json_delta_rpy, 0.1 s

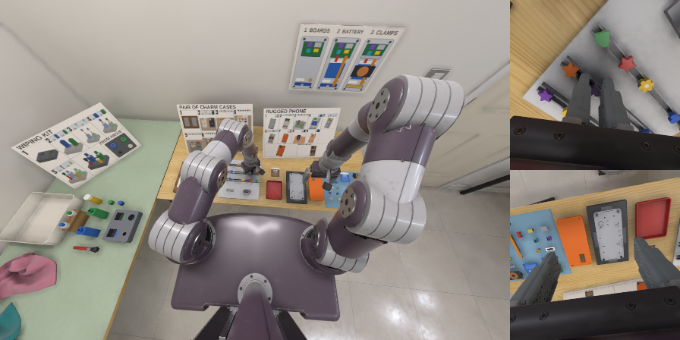R 336 -242 1050, 0 0 -100, 0 100 0, 94. L 473 54 830, 0 0 -100, -56 83 0, 16. Base. Camera 9 3 1710, 48 3 -88, 6 -100 0

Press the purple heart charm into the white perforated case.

{"left": {"position": {"x": 0.0, "y": 0.7, "z": 5.0}, "rotation": {"roll": 0.0, "pitch": 0.0, "yaw": -0.2}, "grip": 0.00}}
